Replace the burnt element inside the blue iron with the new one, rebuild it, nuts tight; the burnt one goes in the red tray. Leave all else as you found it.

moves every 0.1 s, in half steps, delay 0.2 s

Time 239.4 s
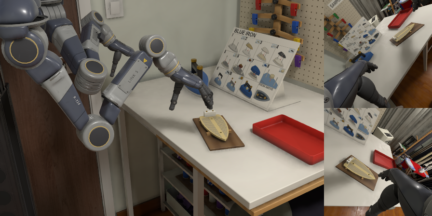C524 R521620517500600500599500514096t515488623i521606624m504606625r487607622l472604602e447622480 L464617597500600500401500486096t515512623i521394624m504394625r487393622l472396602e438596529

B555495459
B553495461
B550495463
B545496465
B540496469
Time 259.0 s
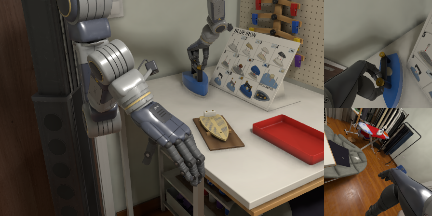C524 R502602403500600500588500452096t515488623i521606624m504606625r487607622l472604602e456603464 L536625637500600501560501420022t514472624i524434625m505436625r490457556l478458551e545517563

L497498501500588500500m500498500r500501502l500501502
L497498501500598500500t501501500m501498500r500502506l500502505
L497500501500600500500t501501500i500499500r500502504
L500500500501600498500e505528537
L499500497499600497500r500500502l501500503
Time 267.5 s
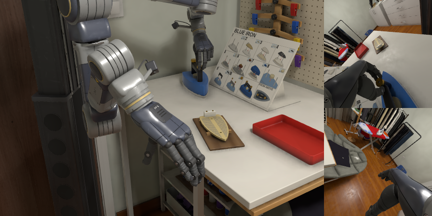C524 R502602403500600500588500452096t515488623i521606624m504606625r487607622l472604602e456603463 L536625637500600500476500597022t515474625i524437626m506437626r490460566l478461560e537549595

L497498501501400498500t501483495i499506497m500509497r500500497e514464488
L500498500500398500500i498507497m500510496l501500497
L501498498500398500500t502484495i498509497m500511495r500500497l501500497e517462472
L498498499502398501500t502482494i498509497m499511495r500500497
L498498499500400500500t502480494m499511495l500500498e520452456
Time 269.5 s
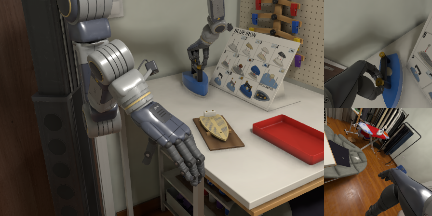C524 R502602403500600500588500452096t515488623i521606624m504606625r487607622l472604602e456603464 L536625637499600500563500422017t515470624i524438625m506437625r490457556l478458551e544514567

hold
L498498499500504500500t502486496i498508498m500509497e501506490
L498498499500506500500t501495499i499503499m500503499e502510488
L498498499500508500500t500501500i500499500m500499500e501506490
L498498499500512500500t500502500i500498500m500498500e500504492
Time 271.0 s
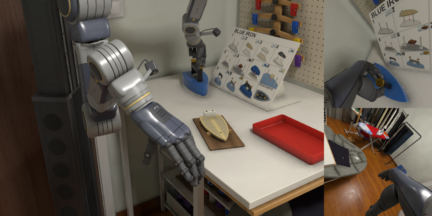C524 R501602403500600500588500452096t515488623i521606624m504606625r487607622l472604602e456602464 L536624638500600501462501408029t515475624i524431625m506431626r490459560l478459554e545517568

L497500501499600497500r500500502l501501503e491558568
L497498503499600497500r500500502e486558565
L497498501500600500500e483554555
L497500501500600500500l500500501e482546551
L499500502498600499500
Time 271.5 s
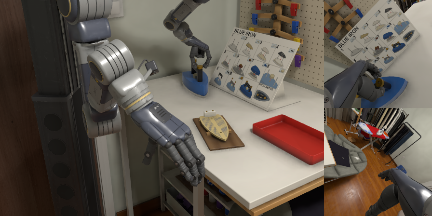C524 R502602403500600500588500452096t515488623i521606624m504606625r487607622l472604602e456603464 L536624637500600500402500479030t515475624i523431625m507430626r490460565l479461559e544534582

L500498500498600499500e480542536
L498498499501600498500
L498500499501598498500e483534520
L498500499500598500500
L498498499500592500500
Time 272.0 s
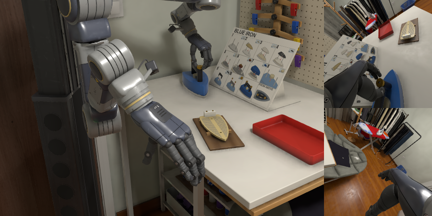C524 R502602403500600500588500452096t515488623i521606624m504606625r487607622l472604602e456603463 L536624637500600500427500569030t515475624i523431625m507430626r490460566l478461560e539546592

L499498497498556499500e495510503
L499498497500518500500
L498498499
hold
Lt500497500i500504500m500505500
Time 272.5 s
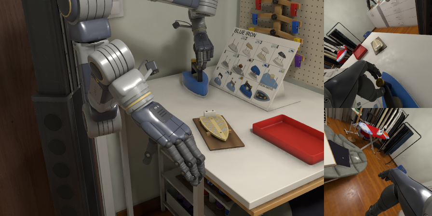C524 R502602403500600500588500452096t515488623i521606624m504606625r487607622l472604602e456603464 L536625637500600500483500598030t515475624i523431625m507430626r490460566l478461560e536551594

Lt500496500i500505500m500506500
L498498499500498500500t500496500i500505500m500506500
L498498499500496500500t500499500i500505500m500506499
L498498499501494498500t500501500i500505500m500506499
L498498499501488498500t500499500i500501500m500502500
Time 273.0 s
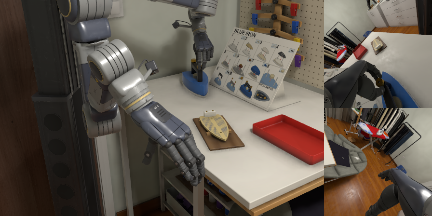C524 R502602403500600500588500452096t515488623i521606624m504606625r487607622l472604602e456603464 L536625637500600500481500598022t515473624i523435625m507436626r490460566l478461560e536551594

L497500501500478500500t501490498i499503499m499504498r500500499l500500499
L497500501500446500500t502482495i499506497m499507496r500500497l501500497
L497498501500414500500t503477493i499510496m499510495e510474495
L498498499500400500500t503480493r500500497
L498498499500398500500t502480494i498511497m500511496r500500497l501499497e517466478
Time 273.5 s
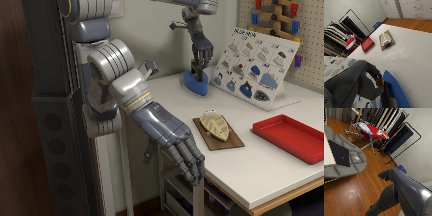C524 R502602403500600500588500452096t515488623i521606624m504606625r487607622l472604602e456603464 L536625638500600500451500587019t515471624i524437625m506438625r490460564l479461558e537550594

L499498497500398500500e519460472
L499498497500398500500r500500497e523452461
L498498499500398500500m499510496r500500497l500500498
L498498499500398500500e519452445
L498498499502398501500t503479494r500499497l500500498e516440442
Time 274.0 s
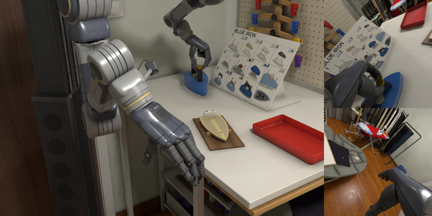C524 R502602403500600500588500452096t515488623i521606624m504606625r487607622l472604602e456603464 L536625638500600500400500507018t514471624i524438625m507438625r491460560l479460554e541539588

L499500497502400501500e514452423
L499500497499400502500e510476400
L498498499500398500500t504479493r499499499l500499499
L500498500502398501500
L500500500502398501500
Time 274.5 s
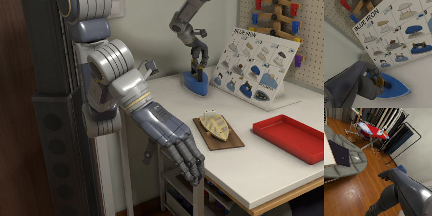C524 R502602403500600500588500452096t515488623i521606624m504606625r487607622l472604602e456603464 L536625638500600500439500421018t514470624i523437625m506438625r491459557l479460552e545528569

L501500503502398501500t503480493i498512496r500499499l500499499
L501498503499398502500
L501498503499398502500e496476534
L499498502499406502500e502510513
L500498500500444500500
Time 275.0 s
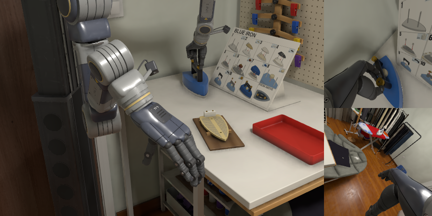C524 R501602402500600500588500452096t515488623i521606624m504606625r487607622l472604602e456603464 L536624637500600501533500406018t515471624i523437625m506439625r490458556l478458551e544512566

L500500500500482500500
hold
hold
L499498502500504500500t501485495i499509497m500507497r500499500
Lt500495499i500503499m500502499e501504490
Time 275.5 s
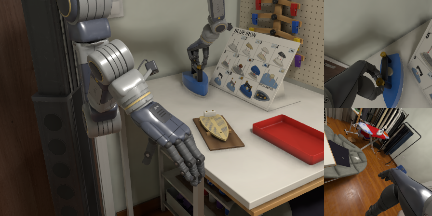C524 R501602403500600500588500452096t515488623i521606624m504606625r487607622l472604602e456603464 L536625637500600500564501423017t515471624i523437625m506439625r490458556l478458551e544513568

L499498502500506500500t500501500i500499500m500499500r500501500
L500498500500510500500t500502500i500498500m500498500r500501500e501506490
L500498500500520500500t500503500i500497500m500497500e500502485
L497498501500536500500t500504500i500496500m500496500
L497498501500564500500i500496500m500494500r500500503l500501503
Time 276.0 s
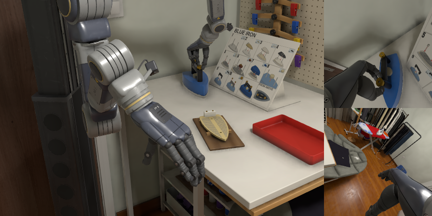C524 R502602403500600500588500452096t515488623i521606624m504606625r487607622l472604602e456603464 L536624637499600500558500419022t515473624i524435626m506436626r490458556l478458551e544514566

L497500501500588500500t500502500r500501503
L498498499500598500500r500501507l501502506
L498498499501600498500l500501503
L498500499499600497500e506530533
L498500499498600499500m500501500r500500502l500500502e504540549
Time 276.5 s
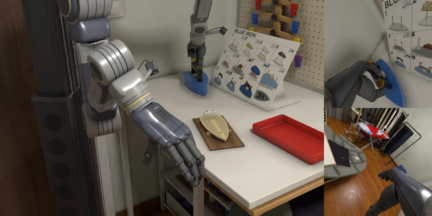C524 R502602402500600500588500452096t515488623i521606624m504606625r487607622l472604602e456603464 L536624638499600501489500401031t515476624i524431626m506430626r490459561l479460555e544513565

L499500502501600498500r500500502e502550555
L497500501501600498500e499554558
L497500501499600497500r500500502l500500502e493556563
L497500501498600499500e487554563
L497500501500600500500
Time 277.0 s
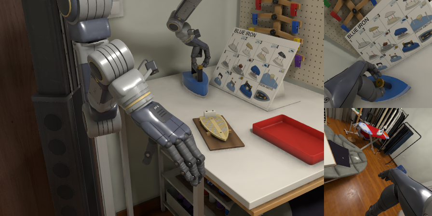C524 R502602403500600500588500452096t515488623i521606624m504606625r487607622l472604602e456603464 L536624637499600501412500452030t515476624i524431626m506431626r490459565l478460558e545525577

L497500501501600498500e483546547
L498500499498598499500
L497498501498598499500e481544534
L498498499498600499500e483536528
L498498499500600500500
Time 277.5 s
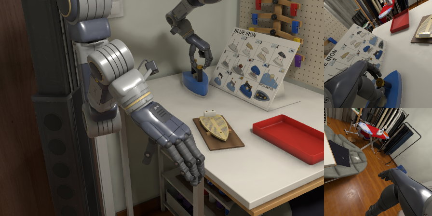C524 R502602403500600500588500452096t515488623i521606624m504606625r487607622l472604602e456603464 L536624638500600500411500545030t515476624i524431626m506431626r490460566l478461559e541538591

L498500499500598500500e488530511
L498500499500590500500
L498498499499556497500
L499498497
L498498499500502500500
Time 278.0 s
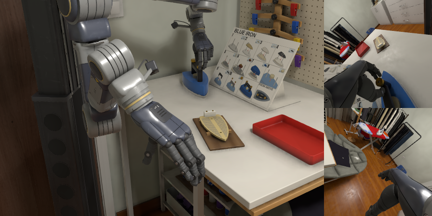C524 R502602403500600500588500452096t515488623i521606624m504606625r487607622l472604602e456603464 L536624638500600500479500598030t515476624i524431626m506431626r490460566l478461559e537548595

hold
hold
L501498498500498500500t500496500i500505500m500505500
L501498498501496498500i500506500m500506500
L499498497501496498500t500496500i500506500m500506500
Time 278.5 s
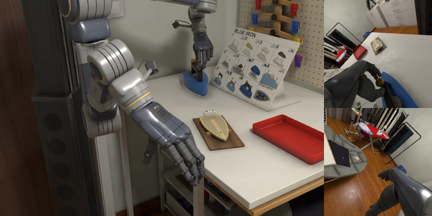C524 R502602403500600500588500452096t515488623i521606624m504606625r487607622l472604602e456603464 L536624638500600499482501598030t515476624i524431626m506431626r490460566l478461559e537549595

L498498499500494500500t500496500i500506500m500506500
L498498499500488500500t500501500i500506499m500501499
L498498499500478500500t500497499i500503499m500503498
L498500499502446501500t501488497i499505498m500507497r500500498l501500499e506480500
L498500499502414501500t502480494i498508497m499510496r500500497l501500497
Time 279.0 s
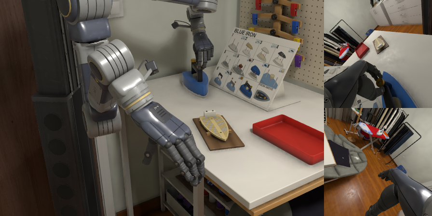C524 R502602403500600500588500452096t515488623i521606624m504606625r487607622l472604602e456603464 L536624637500600499474501597021t515474625i524438626m506436626r490460566l478461559e537548595

L498498499500400500500t502485496i498507498m499508497
L498498499501398498500t502485496i498508498m499509497r500500497e514466483
L500498500501398498500t502483495i498509497r500500497l501500498
L500498500500398500500t502481494i498510496m500510496l501499498e520454464
L498498499500398500500t502479493i498510496r500500497l500499498e519448460
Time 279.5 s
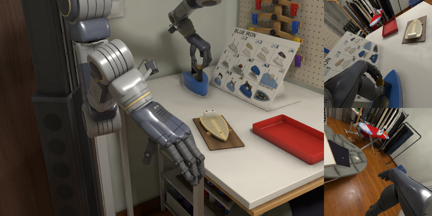C524 R502602403500600500588500452096t515488623i521606624m504606625r487607622l472604602e456603464 L536624637501600500411500545018t515471624i524438626m505438625r490460562l479460556e540541593

L498498499500400500500l500500498
L498498499500400500500r499500497l500500498
L498498499500398500500e517470411
L498498499499398502500e511478399
L499498497501398503500t504480494m500510496r500499498l500499498e502476400
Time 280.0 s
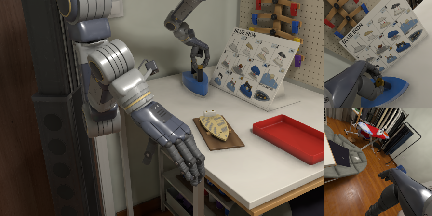C524 R502602403500600500588500452096t515488623i521606624m504606625r487607622l472604602e456603464 L536624638501600500413500450017t514471624i524439625m505438625r490460559l479460553e544529580

L500500500502398501500
L500500500502398501500
L502498501502400501500
L501498503500400500500t502481494i498512497r500498499l500499500
L501498503500398500500e496476534
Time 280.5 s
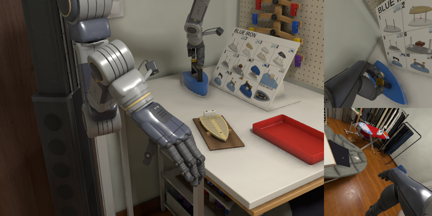C524 R502602402500600500588500452096t515488623i521606624m504606625r487607622l472604602e456603464 L536624637500600500494500400017t516470624i524437625m505438625r490459556l478459551e545518562

L501498503499406502500e502512513
L501500498497442501500
hold
hold
hold
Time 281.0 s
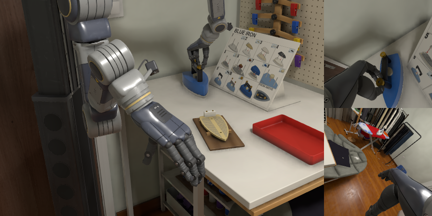C524 R502602403500600500588500452096t515488623i521606624m504606625r487607622l472604602e456603464 L536624637500600500564500423017t516470624i524438626m505438625r490457556l478458551e544513568

L500494500e501504490
L500490500
L500492500
L500496500500500500500t501481494i498512496
hold
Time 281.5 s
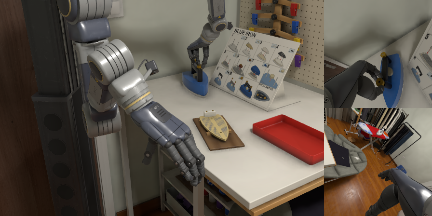C524 R502602403500600500588500452096t515488623i521606624m504606625r487607622l472604602e456603464 L536623637500600500564500423017t516470624i524438626m505438625r490457556l478458551e544513566

hold
L498480499e498492487
L494462498500502500500e496484480
L477464493500512500500
L455474488500524500500
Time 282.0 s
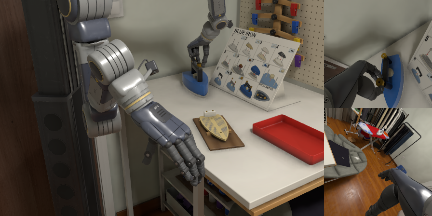C524 R502602403500600500588500452096t515488623i521606624m504606625r487607622l472604602e456603464 L536621637500600500563500423017t515471624i524438626m505438625r490457556l478458551e544512565

L442486484500532500500
L440494484500536500500
L440498484500536500500
L440502484500536500500
L442506484500536500500
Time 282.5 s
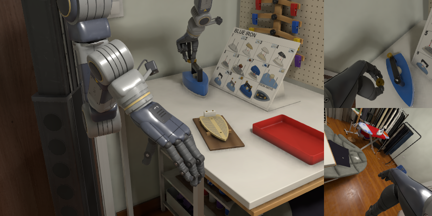C524 R501602403500600500588500452096t515488623i521606624m504606625r487607622l472604602e456603464 L523616634499600500541500409017t515471624i524438626m505438625r490457556l478458551e542505562

L442514484501538498500
L448524486501538498500
L454534488500536500500
L464544489500536500500
L473552492501538498500
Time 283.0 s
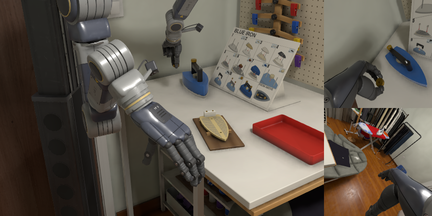C524 R502602403500600500588500452096t515488623i521606624m504606625r487607622l472604602e456603464 L508620629500600500506500400017t515471624i524438626m505438625r490457556l478458551e544513564

L481556494501538498500
L486558498500536500500
L490558499500536500500e480594502
L494558498501536498500e475586505
L497558501501536498500
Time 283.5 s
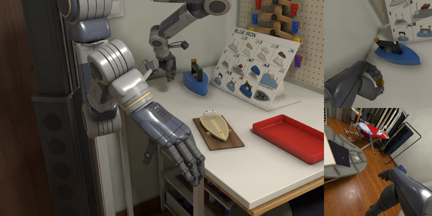C524 R502602403500600500588500452096t515488623i521606624m504606625r487607622l472604602e456603464 L502635628499600500471500404017t515471624i524438626m505438625r490457556l478458551e544543564

L497556501500534500500
L498544499500526500500i497512495
L498530499500514500500
L500522500500506500500
L500516500e496506507
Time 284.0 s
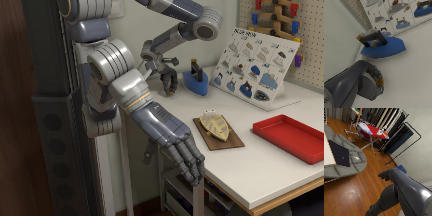C524 R502602403500600500588500452096t515488623i521606624m504606625r487607622l472604602e456603464 L502650628500600500444500417017t514471624i524439625m505438625r490457556l478458551e536564564

L498508499
hold
hold
Lt502485495i498509497m500507497
Lt501495499i499503499m500502499
Lt500501500i500499500m500499500
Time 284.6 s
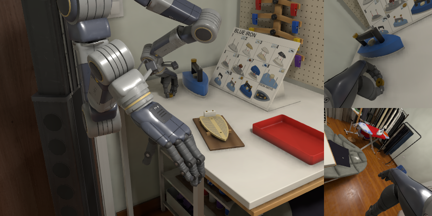C524 R502602403500600500588500452096t515488623i521606624m504606625r487607622l472604602e456603464 L502653627500600500443500418017t514471624i524439625m505438625r490457556l478458551e535566565

L497496501t500502500i500498500m500498500
L497480501t500503500i500497500m500497500
L500464500501504498500t500504500i500496500m500496500
L500452500499516497500t500507500i500491500m500491500r500502504l501502503
L498444499498530499500t501505500m501492500r500501503l500501503e496508501
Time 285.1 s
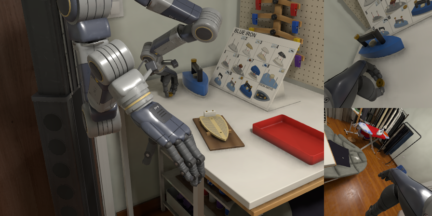C524 R502602403500600500588500452096t515488623i521606624m504606625r487607622l472604602e456603464 L502650628500600501443500418024t514474624i524436625m505435625r490457556l478458551e535566564

L496442501500536500500r500502507l500501504e491516503
L497442501500538500500r500501504l500501502e486524504
L499442504500538500500l501503504
L503442505500536500500r500500502l501502503
L504442508498536499500r500500502l501501503
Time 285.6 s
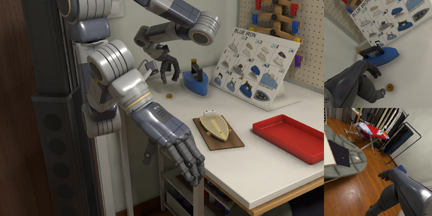C524 R502602403500600500588500452096t515488623i521606624m504606625r487607622l472604602e456603464 L502634628500600500421500439038t515480624i524427625m506427626r490460562l478460555e533568564

L505444510499538497500r500500502e478528531
L510446516501538498500r500500502e482522538
L514450521500536500500t500499500r500500502l500500501e483518541
L520460529498536499500e484512545
L527470536499538497500e495494555
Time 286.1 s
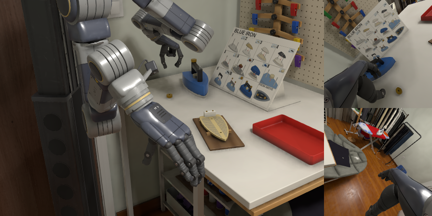C524 R501602403500600500588500452096t515488623i521606624m504606625r487607622l472604602e456603464 L505619631500600501404500471038t515480624i524427625m506427626r490460565l479461559e528576570

L531482541501538498500e513468559
L534492546500536500500e520458558
L534498546500536500500e513462554
L534498546503536499500e504470549
L534498546503536499500e497476545
